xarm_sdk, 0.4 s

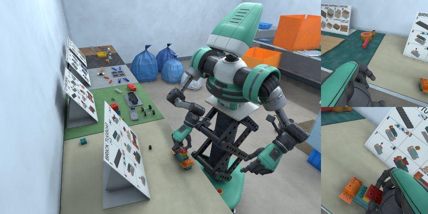R 473 132 62, 0 15 -99, 100 -6 -1, 16, tips 18 25 107, 18 67 107, 6 45 63, -10 43 56, -22 42 51. L 371 398 154, 26 -55 -80, -91 -42 0, 33, tips 15 -14 125, 15 -80 125, 7 -44 74, -10 -40 66, -21 -40 59. Base. Camera 955 679 754, -46 -72 -51, -84 54 0
right.set_servo_cartesian([473.0, 132.4, 61.7, -179.4, -8.7, 86.2])
right.set_gripper_position(144)
right.move_thumb(17.7, 24.7, 106.7)
right.move_index(17.8, 67.0, 106.7)
right.move_middle(6.3, 44.8, 62.8)
right.move_ring(-10.0, 42.6, 55.6)
right.move_little(-22.0, 42.1, 50.6)
left.set_servo_cartesian([371.0, 398.0, 153.8, -179.7, -37.2, -65.3])
left.set_gripper_position(292)
left.move_thumb(15.4, -13.5, 124.5)
left.move_index(14.6, -79.6, 125.4)
left.move_middle(6.5, -43.5, 74.0)
left.move_ring(-10.2, -40.1, 65.8)
left.move_little(-21.3, -39.5, 58.9)
base.move(0.0, 0.0, 0.0)

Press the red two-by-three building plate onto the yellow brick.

right.set_servo_cartesian([472.9, 132.3, 62.7, -179.1, -8.4, 86.3])
right.set_gripper_position(7)
right.move_thumb(18.2, 34.6, 104.0)
right.move_index(19.2, 56.7, 104.1)
right.move_middle(6.3, 44.9, 62.8)
right.move_ring(-10.5, 42.1, 56.3)
right.move_little(-21.6, 42.2, 50.4)
left.set_servo_cartesian([372.1, 398.3, 153.7, -179.8, -37.1, -65.4])
left.set_gripper_position(291)
left.move_thumb(15.8, -13.8, 124.5)
left.move_index(14.7, -79.7, 125.4)
left.move_middle(6.5, -43.5, 74.1)
left.move_ring(-10.2, -40.0, 65.7)
left.move_little(-21.7, -39.7, 58.4)
base.move(0.2, 0.1, 0.0)
